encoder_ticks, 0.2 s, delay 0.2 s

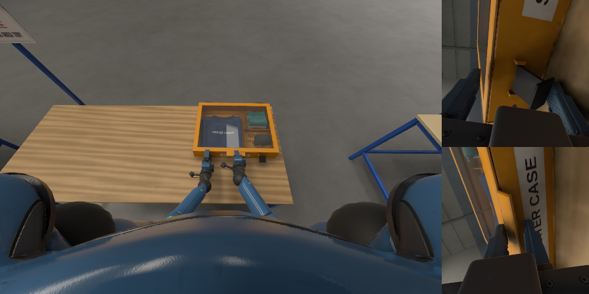R joints -25 -8 82 -59 -26 159, 526 -98 85, 88 0 -47, -47 0 -88, 25. L joints -29 -5 66 -107 -28 28, 520 87 60, 95 -1 -31, -31 0 -95, 92. Torso joints 817. Base. Head 0 60. Camera 94 0 926, 50 0 -87, 0 -100 0
1761,1952,2979,1376,1751,3856,25,1719,1987,2800,833,1727,2371,92,817,0,0,2048,2049,2731

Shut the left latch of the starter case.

1764,1959,2965,1399,1750,3835,23,1726,1994,2793,828,1733,2374,91,816,0,0,2048,2050,2730
